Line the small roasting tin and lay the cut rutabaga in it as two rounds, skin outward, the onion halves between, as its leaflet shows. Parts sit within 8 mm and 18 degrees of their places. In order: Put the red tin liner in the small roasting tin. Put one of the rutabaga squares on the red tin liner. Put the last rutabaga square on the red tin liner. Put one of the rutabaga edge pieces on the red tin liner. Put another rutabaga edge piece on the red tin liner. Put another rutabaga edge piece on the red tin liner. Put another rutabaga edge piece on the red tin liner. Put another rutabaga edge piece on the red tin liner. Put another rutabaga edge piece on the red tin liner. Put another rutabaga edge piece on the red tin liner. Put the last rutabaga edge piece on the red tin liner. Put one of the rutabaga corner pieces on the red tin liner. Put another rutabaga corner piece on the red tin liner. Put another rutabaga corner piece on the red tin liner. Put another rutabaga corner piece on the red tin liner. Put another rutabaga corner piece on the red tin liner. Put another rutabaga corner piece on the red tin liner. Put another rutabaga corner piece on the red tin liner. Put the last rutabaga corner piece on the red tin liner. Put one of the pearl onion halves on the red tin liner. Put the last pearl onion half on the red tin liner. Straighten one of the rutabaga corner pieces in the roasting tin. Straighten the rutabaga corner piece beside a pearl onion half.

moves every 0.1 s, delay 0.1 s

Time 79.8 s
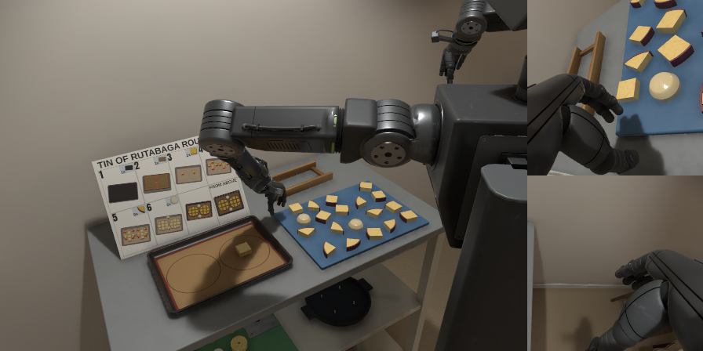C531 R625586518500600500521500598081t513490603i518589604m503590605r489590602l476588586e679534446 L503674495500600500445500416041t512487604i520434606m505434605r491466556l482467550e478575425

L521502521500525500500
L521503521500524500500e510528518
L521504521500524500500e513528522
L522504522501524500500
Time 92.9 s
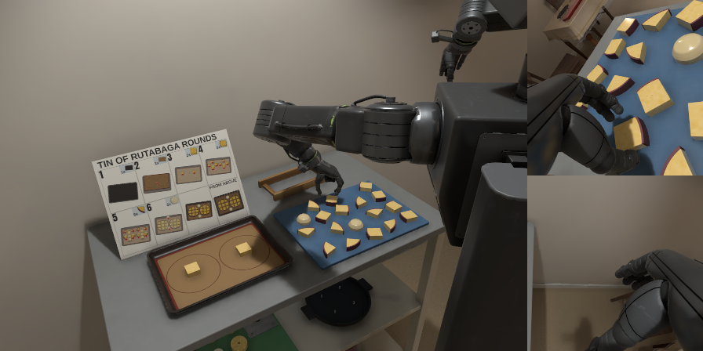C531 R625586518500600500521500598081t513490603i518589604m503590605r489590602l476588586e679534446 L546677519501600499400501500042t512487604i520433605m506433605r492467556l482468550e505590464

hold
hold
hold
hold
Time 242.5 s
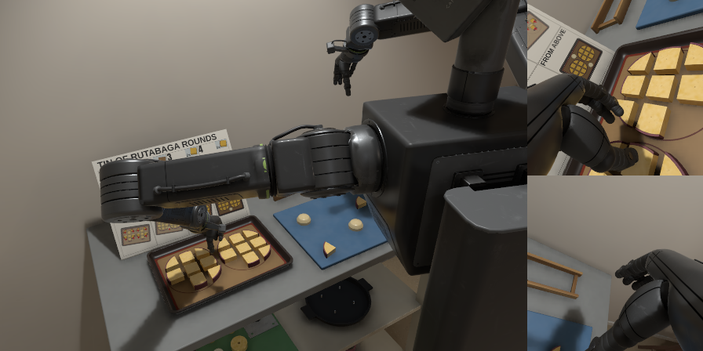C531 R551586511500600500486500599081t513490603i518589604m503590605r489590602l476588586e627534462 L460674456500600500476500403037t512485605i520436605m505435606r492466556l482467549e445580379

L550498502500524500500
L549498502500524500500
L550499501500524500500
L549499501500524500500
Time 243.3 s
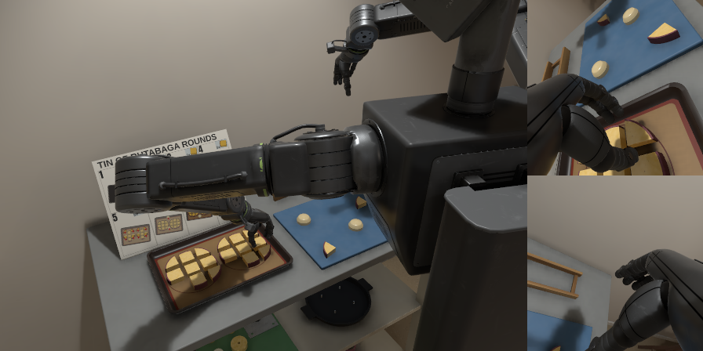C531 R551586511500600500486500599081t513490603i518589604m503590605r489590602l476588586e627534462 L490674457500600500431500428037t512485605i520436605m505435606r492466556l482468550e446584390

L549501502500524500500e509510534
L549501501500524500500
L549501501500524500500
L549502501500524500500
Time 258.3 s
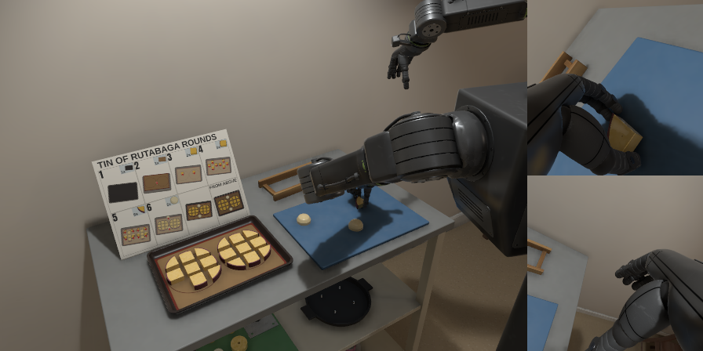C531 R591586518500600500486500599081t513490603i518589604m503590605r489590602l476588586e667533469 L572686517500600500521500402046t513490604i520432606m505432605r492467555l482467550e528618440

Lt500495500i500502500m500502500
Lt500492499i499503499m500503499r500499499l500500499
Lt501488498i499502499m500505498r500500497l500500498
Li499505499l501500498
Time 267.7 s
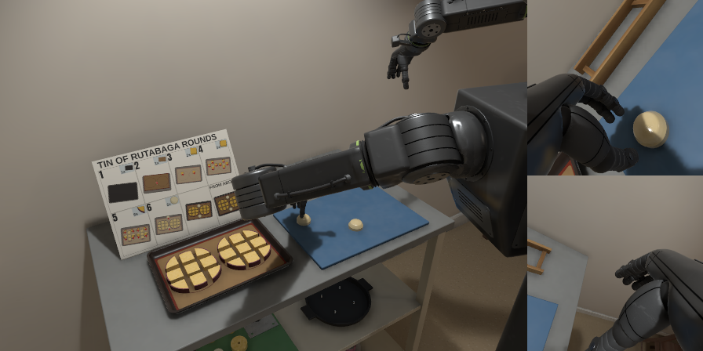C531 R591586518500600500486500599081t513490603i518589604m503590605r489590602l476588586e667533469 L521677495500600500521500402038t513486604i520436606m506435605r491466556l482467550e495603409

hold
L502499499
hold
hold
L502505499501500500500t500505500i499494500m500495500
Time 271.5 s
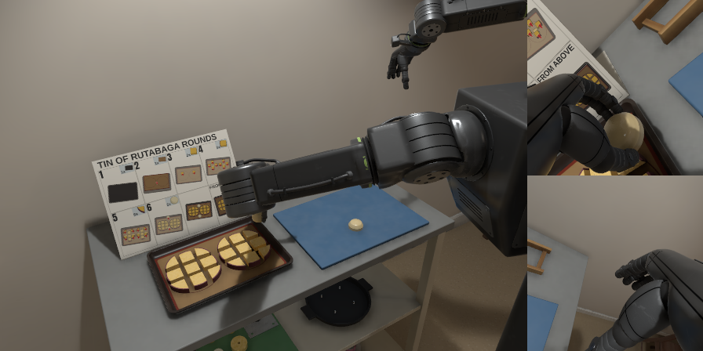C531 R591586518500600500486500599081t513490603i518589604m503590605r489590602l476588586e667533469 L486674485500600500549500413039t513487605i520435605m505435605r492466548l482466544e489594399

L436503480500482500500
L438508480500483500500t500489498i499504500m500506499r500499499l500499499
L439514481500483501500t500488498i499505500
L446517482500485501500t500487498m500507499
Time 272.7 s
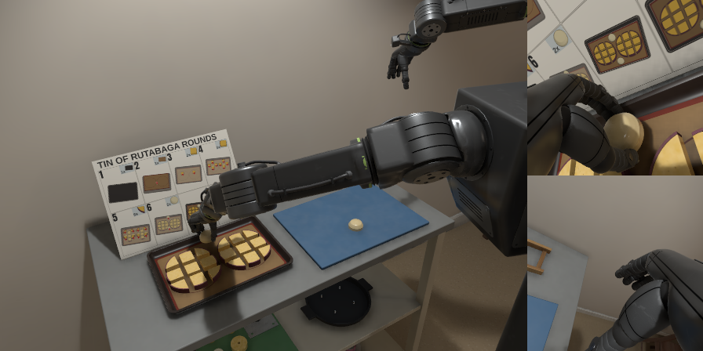C531 R591586518500600500486500599081t513490603i518589604m503590605r489590602l476588586e667533469 L449681474500600500576500435039t512486605i520435605m505434605r492464547l482465543e490596400

L500507500
L500514500
L500518500500500501500
L500518499
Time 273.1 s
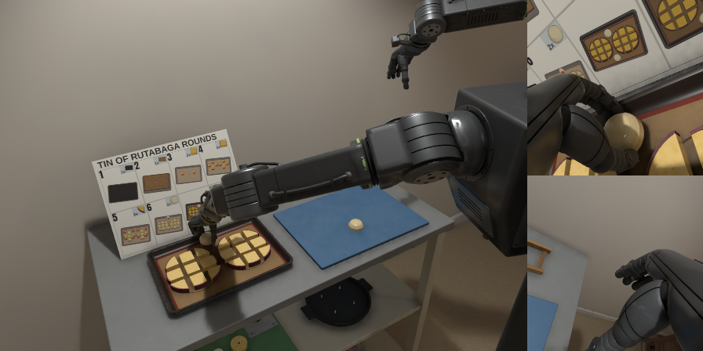C531 R591586518500600500486500599081t513490603i518589604m503590605r489590602l476588586e667533469 L449684474500600500576500435039t512486605i520435606m505434605r492464547l482465543e490598401

L501513499
hold
hold
hold
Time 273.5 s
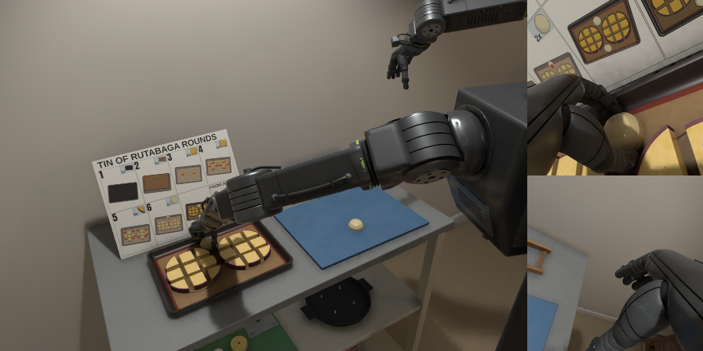C531 R591586518500600500486500599081t513490603i518589604m503590605r489590602l476588586e667533469 L449689475500600500576500435039t512486605i520435606m505434605r492464547l482465543e492601403

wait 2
L501499499t500496500i500502500m500503500
L501498499t500499500i500500501m500500501
Lt500501500i500499500m500499500
L501497499t500501500i500498500m500498500
L502492499t500502500i500497499m500498499
L502486499t500503500i500497500m500497500
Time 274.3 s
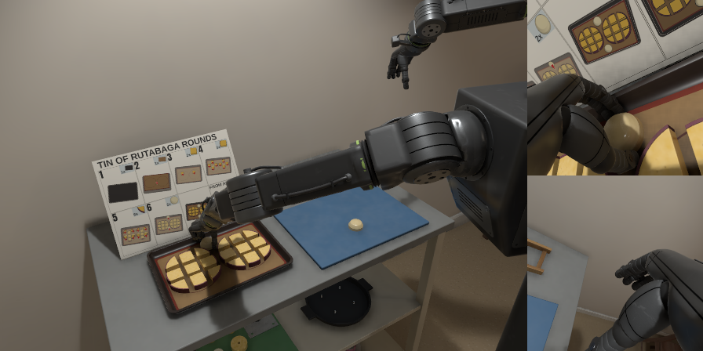C531 R591586518500600500486500599081t513490603i518589604m503590605r489590602l476588586e667533469 L449689475499600500576500435042t512488605i520433606m505433606r492464547l482465543e492601403

L503481499t500504500i500497500m500497500r500500501l500500501
L505478499i500498500m500498500r500500503l500501503
L516475500501504500500r500501503l501502503
L529474502501508499500r500502505l500501503
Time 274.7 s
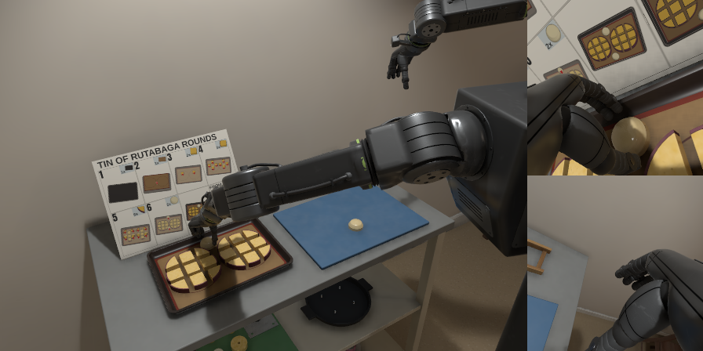C531 R591586518500600500486500599081t513490603i518589604m503590605r489590602l476588586e667533469 L449685475499600500576500435048t512491605i520430606m505430605r492464547l482465543e490598401

L540478503500515499500t501500500r500501503
L547484503500520499500r500500503l500500501
L550489504500524499500r500500503l500500501
L552492504500525499500r500500502l500500501
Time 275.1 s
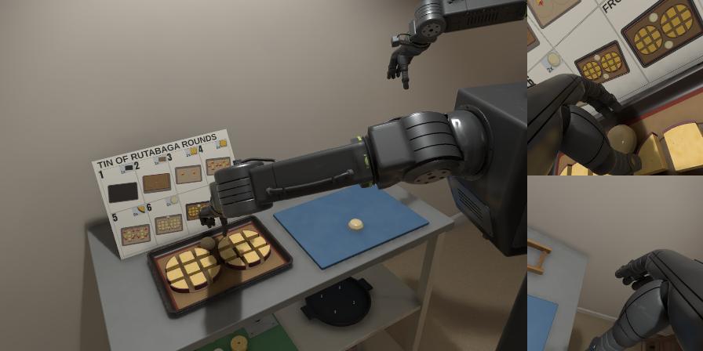C531 R591586518500600500486500599081t513490603i518589604m503590605r489590602l476588586e667533469 L460677476500600500566500425050t513492605i520429606m505430605r492466552l482466546e488592395

L554494504500526499500r500500502l500500501
L555495504500526499500r500500501l500500501
L557496504500526500500l501501503
L559497505500526500500
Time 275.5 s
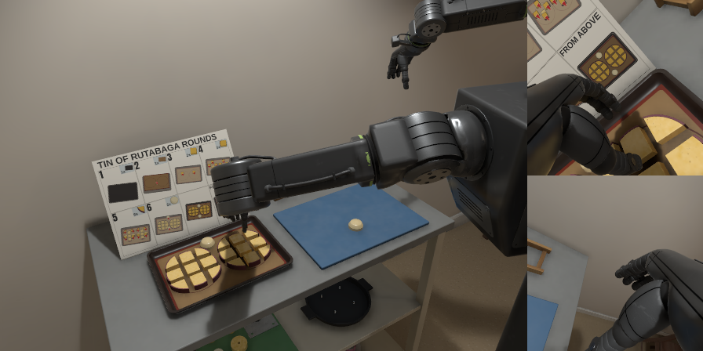C531 R591586518500600500486500599081t513490603i518589604m503590605r489590602l476588586e667533469 L476674478500600500543500410050t513492605i520429606m505430605r492466555l482467548e487589393

L560498505500526500500e501502507
L560499505500526499500e501502509
L559499505500526499500
L559499505500526499500
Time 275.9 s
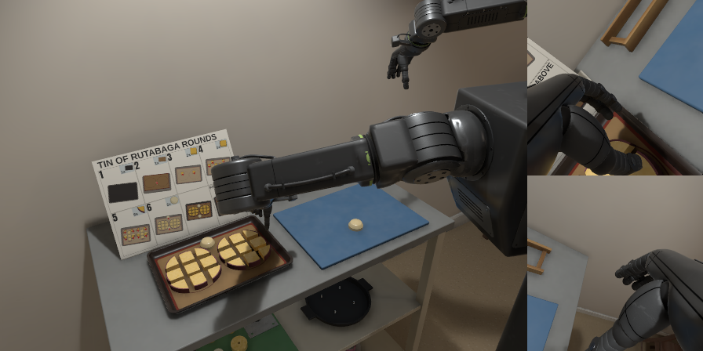C531 R591586518500600500486500599081t513490603i518589604m503590605r489590602l476588586e667533469 L495674479500600500515500401050t513492605i520429606m505430605r492466555l482468550e487589394

L559499505500525499500
L559499505500525500500
L559500505500525500500
L559501505500525500500
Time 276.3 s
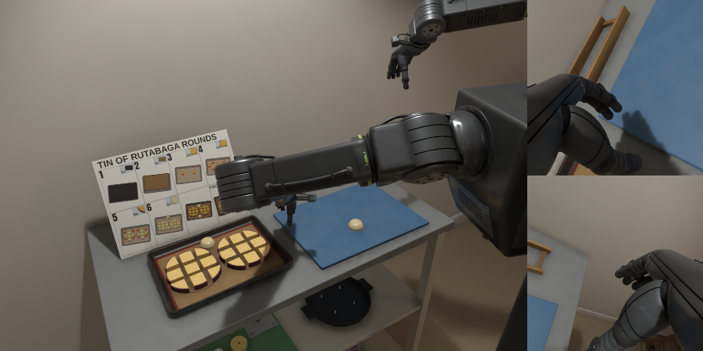C531 R591586518500600500486500599081t513490603i518589604m503590605r489590602l476588586e667533469 L514674482500600500486500401050t513492605i520429606m505430605r492466555l482468550e488592398

L559501505500526499500
L559502505500526499500
L559503505500526500500
L559504505500525500500
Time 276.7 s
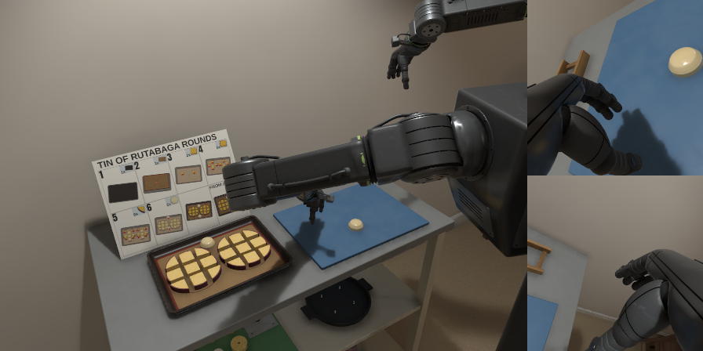C531 R591586518500600500486500599081t513490603i518589604m503590605r489590602l476588586e667533469 L533674484500600500458500409050t513492605i520429606m505430605r492466555l482468550e491596405

L559505505500525500500e517513535
L557505505500524500500e518510535
L549504504500521500500
L540503503500517500500
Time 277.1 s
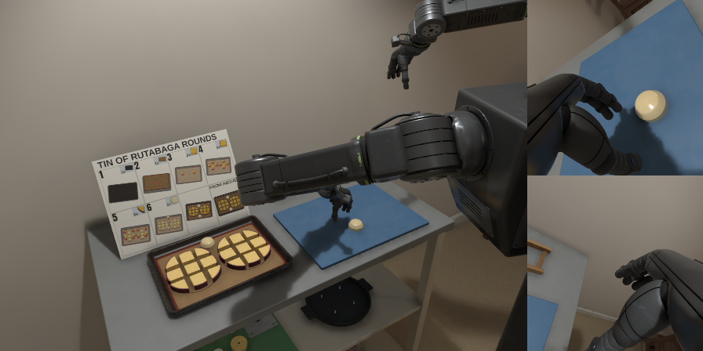C531 R591586518500600500486500599081t513490603i518589604m503590605r489590602l476588586e667533469 L552676486500600500434500425050t513492605i520429606m505430605r492466555l482468550e496600415

L526502501500511500500
hold
hold
hold
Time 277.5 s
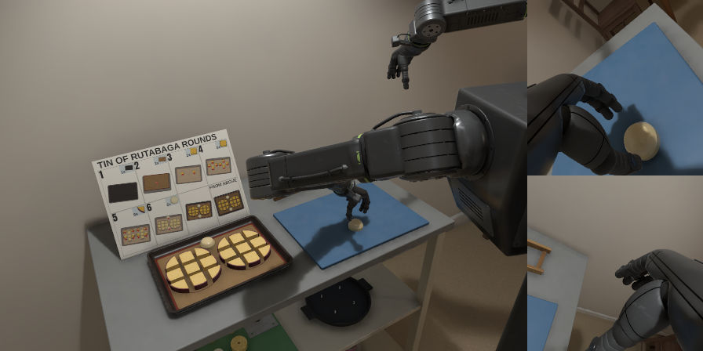C531 R591586518500600500486500599081t513490603i518589604m503590605r489590602l476588586e667533469 L562677487500600500423500436050t513492605i520429606m505430605r492466555l482468550e500602422

hold
L501499499
L501505499t500501500i500499500m500498500
L501516499
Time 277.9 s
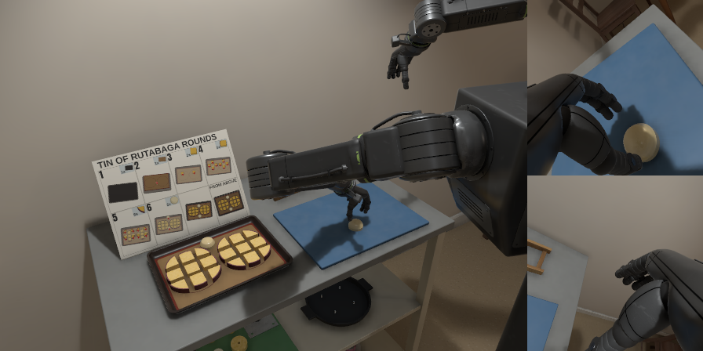C531 R591586518500600500486500599081t513490603i518589604m503590605r489590602l476588586e667533469 L562677487500600500423500436050t513492605i520429606m505430605r492466555l482468550e500602422

L501524499m500499500
L501526499
L501520499
L501512499
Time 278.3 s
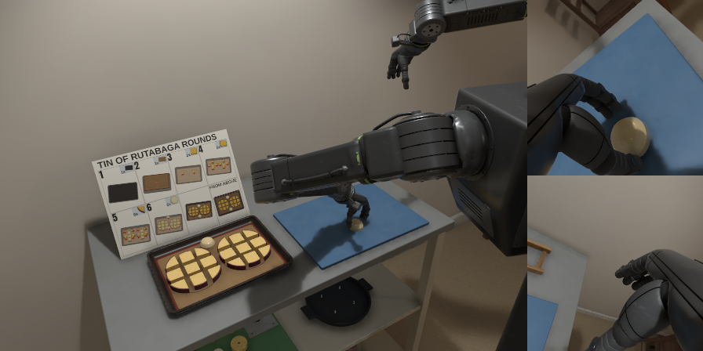C531 R591586518500600500486500599081t513490603i518589604m503590605r489590602l476588586e667533469 L562685487500600499423500436052t513493605i520429606m505428605r492466555l482468550e502605423

hold
hold
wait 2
Lt500495500i500505500m500506500
Lt500490500i500510500m500511500
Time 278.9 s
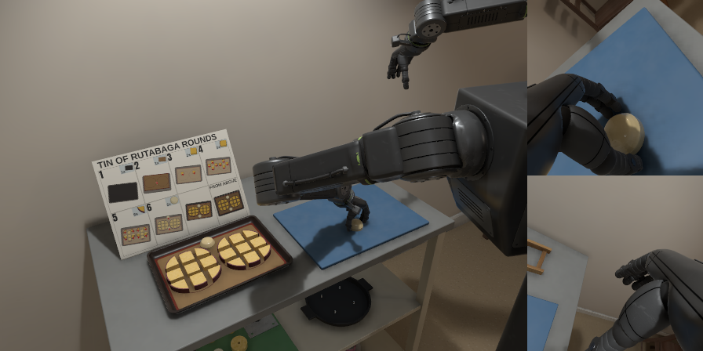C531 R591586518500600500486500599081t513490603i518589604m503590605r489590602l476588586e667533469 L562687487500600500423500436052t513493605i520429606m505428605r492466555l482468550e503607423

Lt500489500i500511500m500511500
Lt500496500i500501500m500501500
Lt500492499i499501500m500502499r500500498l500500498
Lt501487498i499502499m500503498
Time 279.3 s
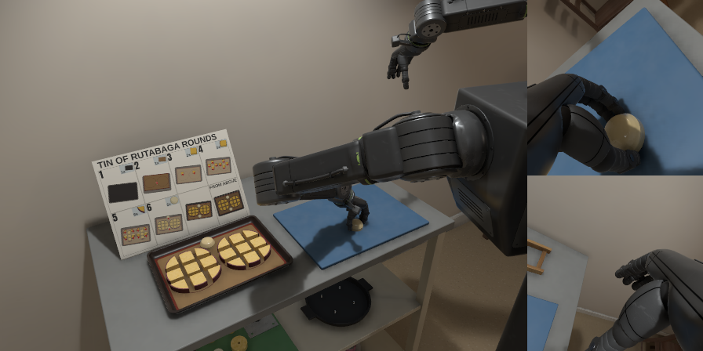C531 R591586518500600500486500599081t513490603i518589604m503590605r489590602l476588586e667533469 L562687487500600500423500436041t513488605i520435606m505435606r492466555l482468550e503607423

Lt501489498i499504499m500505498r500500497l501500498
Lt501487498i500508499m500509498l501500498
L501495499t500488498r500500498
L501489499r500500498l500500498
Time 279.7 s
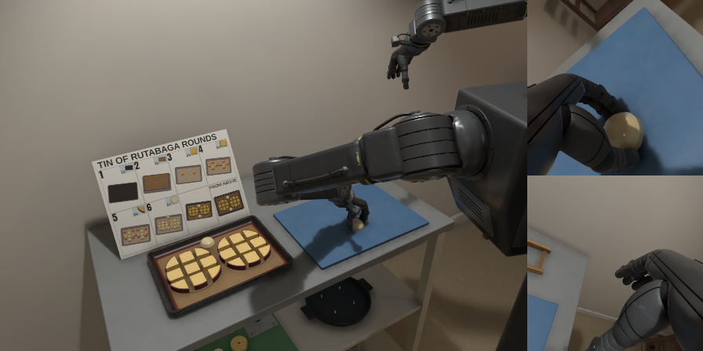C531 R591586518500600500486500599081t513490603i518589604m503590605r489590602l476588586e667533469 L562687487500600500423500436039t513486605i520435605m505434605r492466552l483467547e503607423

L501483499m500508499r500500498l500500498
L501481499
L495479496500499500500t501487498i499506499m499507498r500500498l500500498
L482478490500497500500
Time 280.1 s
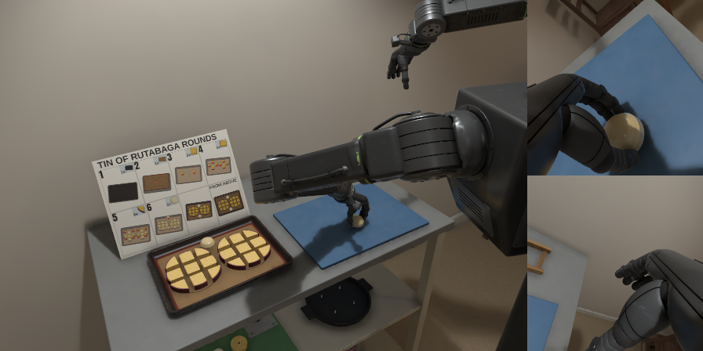C531 R591586518500600500486500599081t513490603i518589604m503590605r489590602l476588586e667533469 L562683487500600500423500436039t513487605i520436606m506435606r492466550l483467546e501605422

L467479482500492500500
L453483474500486500500r499499498l500499499
L444488470500481500500
L440491468500478500500
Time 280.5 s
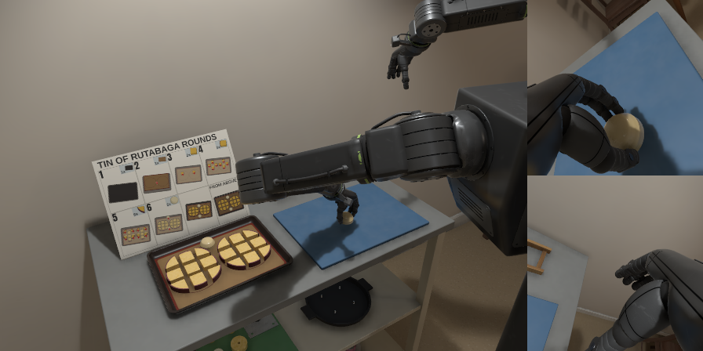C531 R591586518500600500486500599081t513490603i518589604m503590605r489590602l476588586e667533469 L553676482500600500428500431039t513487605i520436605m505435605r492466549l482467544e495599414

L439494467500478500500
L439495467500479500500
L439496467500480500500
L438497467500480500500
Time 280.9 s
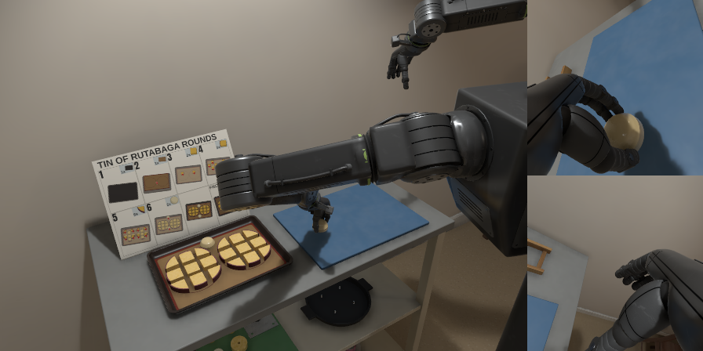C531 R591586518500600500486500599081t513490603i518589604m503590605r489590602l476588586e667533469 L533674472500600500447500415039t513487605i520436605m505435605r491465548l482466543e488591398

L438499467500480500500
L438500467500480500500
L438500467500480501500
L438501467500480501500
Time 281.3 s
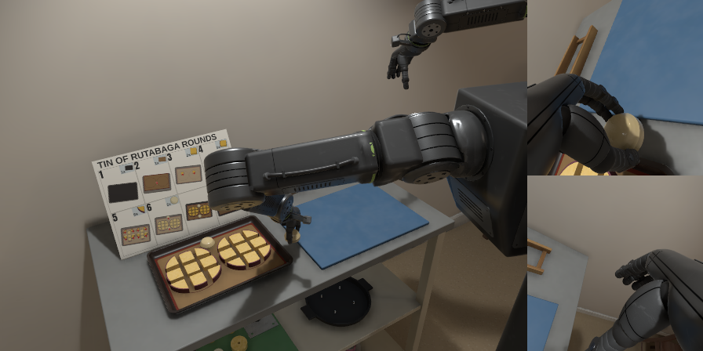C531 R591586518500600500486500599081t513490603i518589604m503590605r489590602l476588586e667533469 L510674460501600501471501404039t513487605i520436605m505435605r491465548l482466543e486581386

L440503468500480501500
L443506469500481500500
Re498502501 L446508471500482500500e501496486
Re498502501 L449511472500483500500e502504487
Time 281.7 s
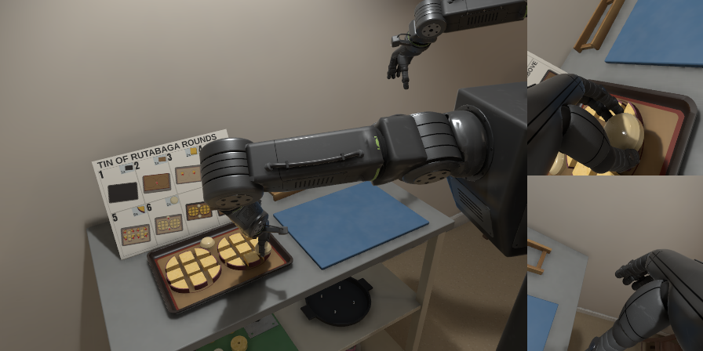C531 R591586518500600500486500599081t513490603i518589604m503590605r489590602l476588586e667533469 L489675450501600501493501400039t513487605i520436605m505435605r491465548l482466543e485574380

L452514474500484501500e503509488
Re499503501 L457515476499486501500e502512492
L464513479499488501500e502511496
L476508486500492501500e501507499
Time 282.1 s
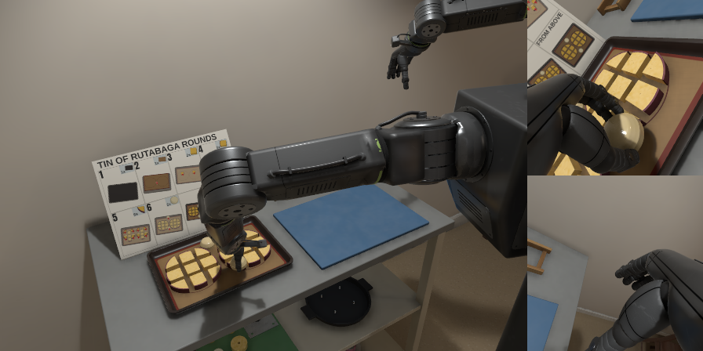C531 R591586518500600500486500599081t513490603i518589604m503590605r489590602l476588586e667534469 L473680442500600500510500401039t513487605i520436605m505435605r491465548l482466543e486576375

L488504492e501504500
L496500496500498501500e500502500
L500499498
hold
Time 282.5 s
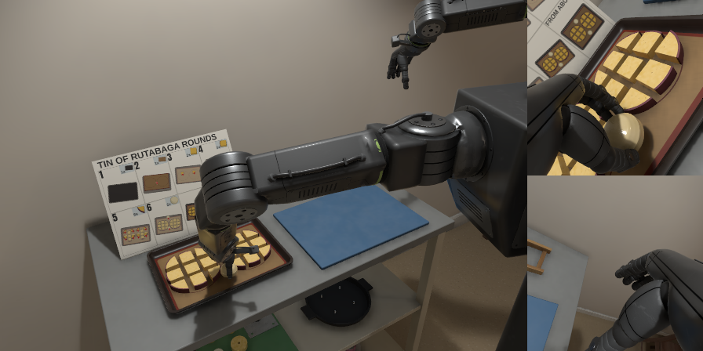C531 R591586518500600500486500599081t513490603i518589604m503590605r489590602l476588586e667534470 L468682439500600500516500401039t513487605i520436605m505435605r491465548l482466543e486578375

hold
hold
L501505498500500499500
L501512498
L500517498500500500500
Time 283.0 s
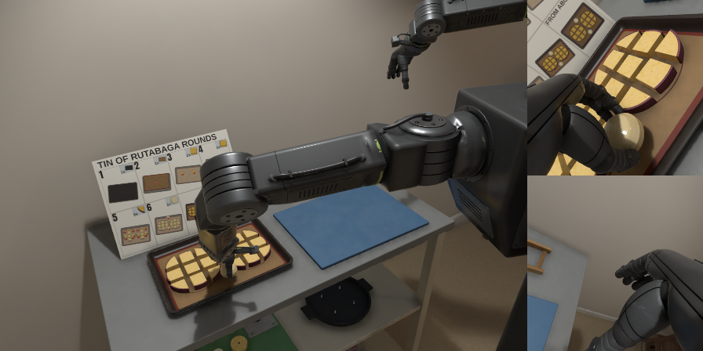C531 R591586518500600500486500599081t513490603i518589604m503590605r489590602l476588586e667534470 L468682439500600500516500401039t513487605i520436605m505435605r491465548l482466543e486578375

L499518498
L499514499
hold
L501502499
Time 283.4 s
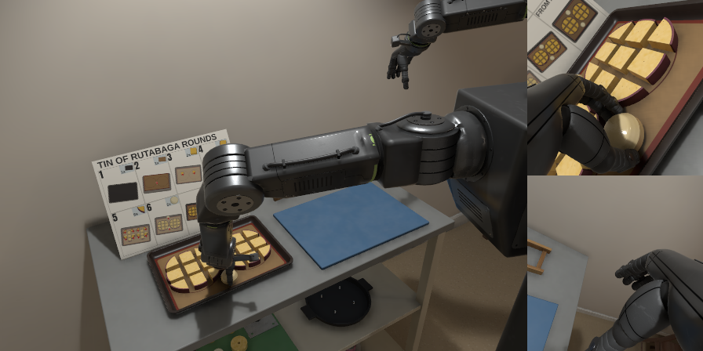C531 R591586518500600500486500599081t513490603i518589604m503590605r489590602l476588586e667534470 L468688438500600500516500401039t513487605i520436605m505435605r491465548l482466543e485579383

hold
Lt500487498m501506499r500499499l500499499
hold
Lt500491499i499504499m500504499
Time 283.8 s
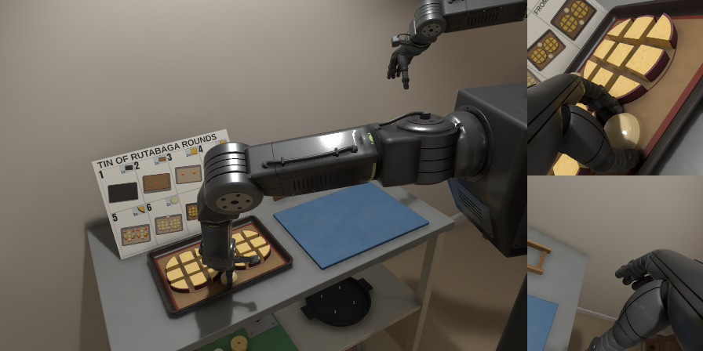C531 R591586518500600500486500599081t513490603i518589604m503590605r489590602l476588586e667534470 L468689438500600500516500401039t513487605i520436605m505435605r491465548l482466543e485579384

Lt500498500i500501500m499501500r500501500l500501501
L502498499t500501500i500499500m499500500r500501501l500501501
Lt500502500i500499500m500499500
L502496499t500502500i500498500m500498500
